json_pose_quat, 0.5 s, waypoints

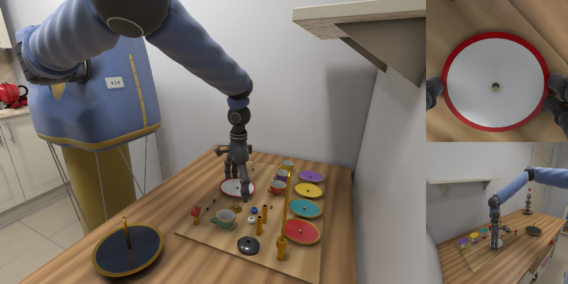R 631 58 29, 0 1 -100, -71 71 1, 127, tips 0 -78 177, 15 71 178, -15 72 178. Base. Camera 954 -623 475, -50 79 -35, 85 53 -1
{"arm": {"position": [0.631, 0.058, 0.029], "rotation": [0.000, -0.383, 0.924, 0.003], "gripper": 0.127, "thumb": [0.000, -0.078, 0.177], "index": [0.015, 0.071, 0.178], "middle": [-0.015, 0.072, 0.178]}, "base": [0.000, 0.000, 0.000]}

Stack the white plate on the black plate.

{"arm": {"position": [0.631, 0.058, 0.037], "rotation": [0.002, -0.379, 0.926, 0.001], "gripper": 0.112, "thumb": [0.000, -0.065, 0.179], "index": [0.015, 0.059, 0.179], "middle": [-0.015, 0.060, 0.179]}}
